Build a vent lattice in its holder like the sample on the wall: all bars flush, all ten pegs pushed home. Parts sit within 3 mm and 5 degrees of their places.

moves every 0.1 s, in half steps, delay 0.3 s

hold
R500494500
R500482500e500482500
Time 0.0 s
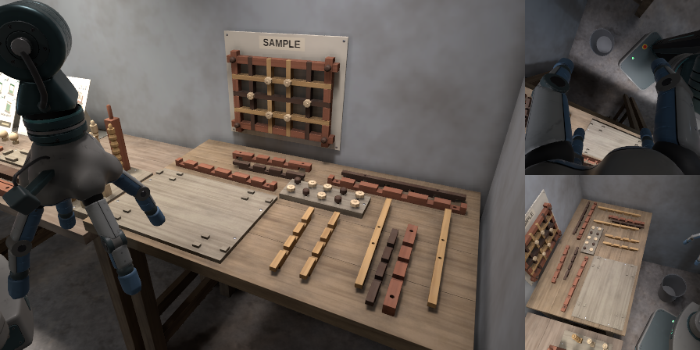C529 R444581347500600500428500570160t500407658i593500658m500593658r407500658e374525339

R500472500e500468502
R500470500e498466502
R500482500e500482500
hold
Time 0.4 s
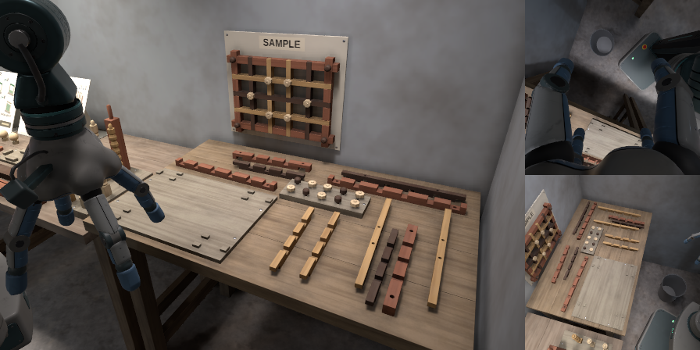C529 R444577347500600500428500570160t500407658i593500658m500593658r407500658e374522339

hold
hold
hold
B500500498
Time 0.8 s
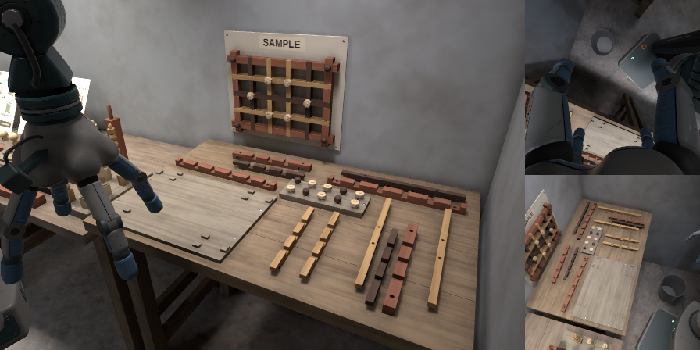C529 R444575347500600500428500570160t500407658i593500658m500593658r407500658e374519339

B500500489
B500500474
R500500498 B500500458
B499500446
B499500437
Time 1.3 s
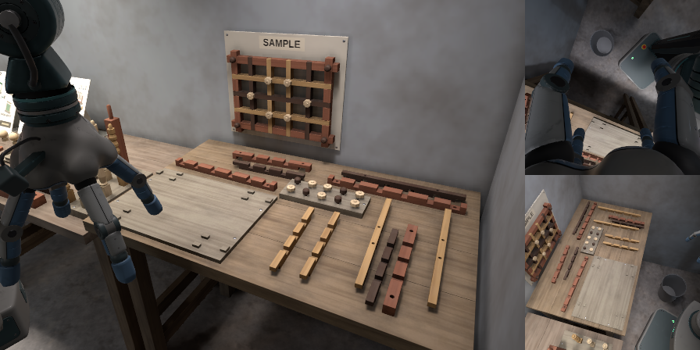C529 R444575344500600500431500572160t500407658i593500658m500593658r407500658e373519338

B499500432
B500500431
B500500434
R500500500 B499500441
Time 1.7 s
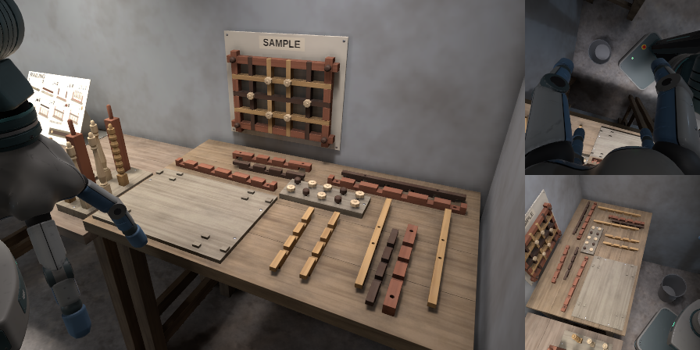C529 R440575326500600500445500584160t500407658i593500658m500593658r407500658e369519333

B499500451
B500500464
B500500479
B502500494
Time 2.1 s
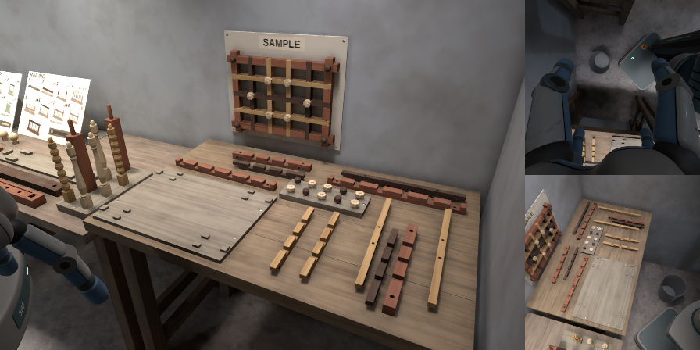C529 R432575309500600500462500592160t500407658i593500658m500593658r407500658e365519330

R500498502 B510500503
B523500507
B535500509
B546501512
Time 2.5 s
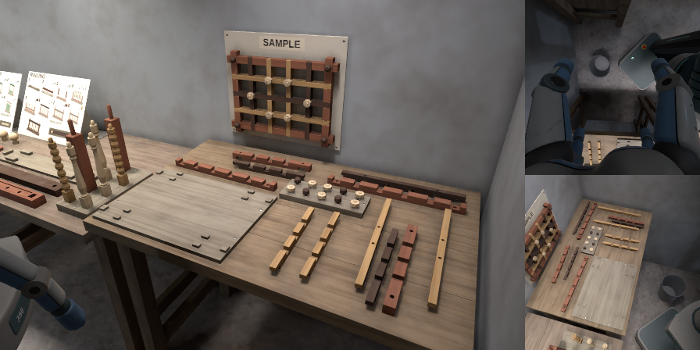C529 R432575306500600500465500594160t500407658i593500658m500593658r407500658e365519330

B554501514
B559501513
B561501513
B560501514
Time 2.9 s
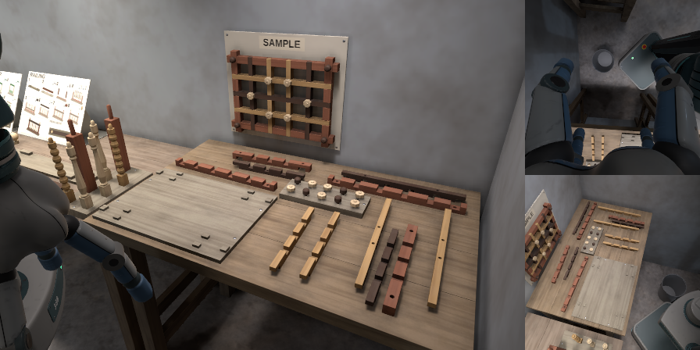C529 R452575317500600500462500592160t500407658i593500658m500593658r407500658e384519337

B556501513
B549501511
B539500509
B527500505
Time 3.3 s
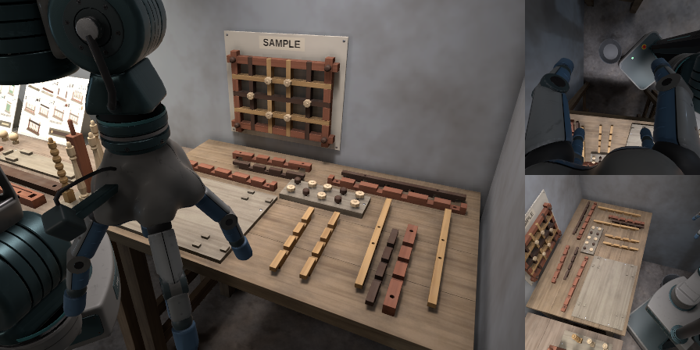C529 R479575331500600500458500591160t500407658i593500658m500593658r407500658e410519349

B513500503
B504500505
B502500515
B503500530
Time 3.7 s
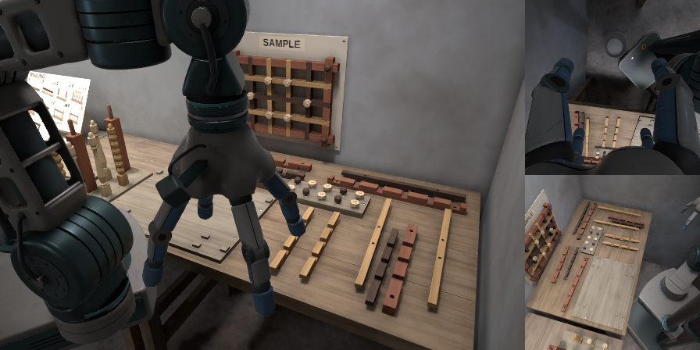C529 R491575338500600500456500590160t500407658i593500658m500593658r407500658e421519354

R503502503 B505500545
B507501556
R500498502 B508501564
B509501568
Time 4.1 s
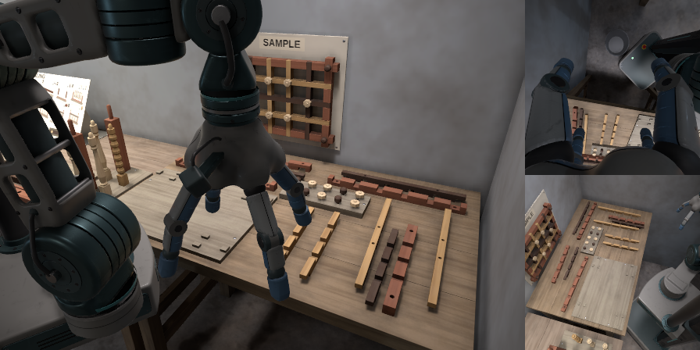C529 R495575346500600500449500586160t500407658i593500658m500593658r407500658e425519357

B510501570
R500500502 B509501570
B508501565
B508501558
